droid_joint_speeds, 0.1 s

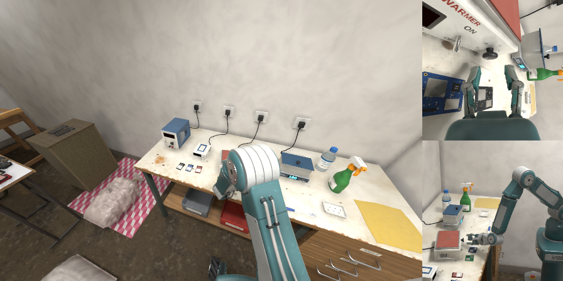R joints -32 43 117 71 -62 -86, 547 129 849, 80 -49 -35, 8 -50 86, 35. Camera 25 179 1495, 76 21 -62, 26 -96 0

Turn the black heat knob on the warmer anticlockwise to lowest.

[-0.27, -0.45, 0.31, 0.38, -0.03, -0.16, 0.51]
